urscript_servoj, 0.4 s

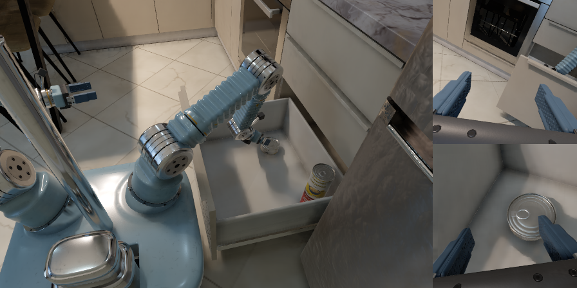R joints 63 46 10 118 14 -47 155, 375 -607 75, 39 -58 -72, -83 -56 0, 94. L joints 7 30 -3 128 90 62 27, 479 45 367, 31 -94 -14, -93 -33 17, 94. Torso joints 110. Camera -443 -235 955, 67 -14 -73, -22 -98 -1
servoj([1.1007, 0.7958, 0.1753, 2.0672, 0.2469, -0.8141, 2.7076]) # right
rq_move(0) # right
servoj([0.1219, 0.5221, -0.0438, 2.2421, 1.5684, 1.0858, 0.4793]) # left
rq_move(0) # left
set_torso([0.110])

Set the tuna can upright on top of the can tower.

servoj([1.1815, 0.8104, 0.2188, 1.9953, 0.3478, -0.8027, 2.6822]) # right
